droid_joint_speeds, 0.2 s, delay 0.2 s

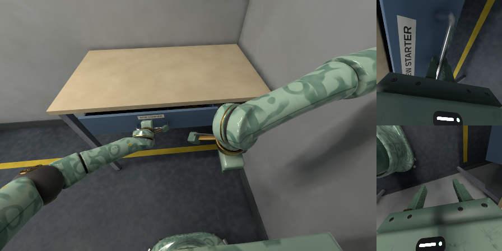R joints 109 33 -111 136 105 -97 45, 362 -135 870, 15 -10 -98, 99 -1 15, 65. L joints 57 22 -80 73 16 -58 7, 648 135 685, 77 0 -64, -64 -1 -77, 12. Torso joints 254. Base. Head -6 52. Camera 176 -7 1282, 62 -6 -78, -10 -100 0

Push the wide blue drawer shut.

[0.00, 0.00, 0.00, 0.00, 0.00, 0.00, 0.00, 0.41, 0.04, -0.06, 0.00, -0.12, 0.01, 0.07, -0.04, 1.00, 0.000, 0.000, 0.000, 0.00, 0.00, 0.00]
